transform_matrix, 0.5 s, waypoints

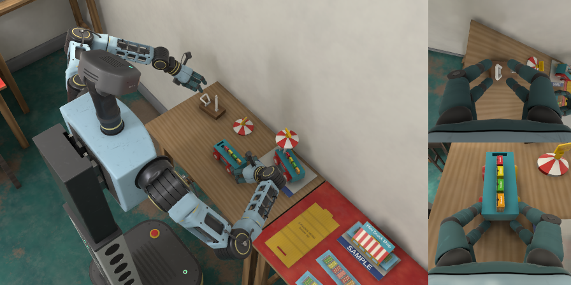R 447 -122 34, 1 76 -64, 100 -2 0, 49, tips 19 -31 130, 19 34 131, -19 27 131, -19 -25 130. L 547 262 103, 53 -36 -77, 13 -86 50, 24, tips 19 20 131, 19 -20 131, -19 -20 131, -19 20 131. Base. Camera -230 -840 1578, 35 46 -81, 78 -63 -2
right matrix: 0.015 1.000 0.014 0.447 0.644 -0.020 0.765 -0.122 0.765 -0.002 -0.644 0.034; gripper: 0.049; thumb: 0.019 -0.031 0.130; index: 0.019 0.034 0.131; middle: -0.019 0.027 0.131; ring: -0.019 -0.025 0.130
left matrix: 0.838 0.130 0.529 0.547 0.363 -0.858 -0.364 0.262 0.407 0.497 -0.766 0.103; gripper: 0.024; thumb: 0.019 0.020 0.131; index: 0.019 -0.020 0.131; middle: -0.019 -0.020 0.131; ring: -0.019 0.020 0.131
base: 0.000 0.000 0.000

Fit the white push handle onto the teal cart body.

right matrix: 0.018 1.000 0.007 0.447 0.846 -0.019 0.533 -0.111 0.533 -0.004 -0.846 0.067; gripper: 0.034; thumb: 0.019 0.000 0.120; index: 0.019 -0.014 0.109; middle: -0.019 -0.014 0.109; ring: -0.019 0.013 0.109
left matrix: 0.838 0.130 0.530 0.547 0.363 -0.858 -0.364 0.261 0.407 0.498 -0.766 0.103; gripper: 0.023; index: 0.019 -0.020 0.132
